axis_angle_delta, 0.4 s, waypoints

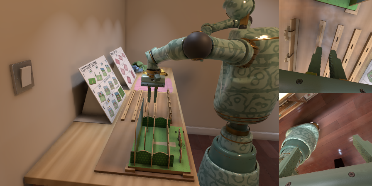R 283 -384 231, -1 0 -100, 0 -100 0, 110. L 433 324 111, -1 0 -100, 96 29 -1, 17. Base. Camera 143 1210 461, 35 -88 -32, -92 -39 3

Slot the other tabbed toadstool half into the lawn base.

right position: 0.0 0.0 0.0; rotation: 0.99 0.11 0.00 0.1
left position: 4.9 -4.6 -2.0; rotation: -0.51 -0.85 -0.10 0.6
base: 0.0 0.0 0.0
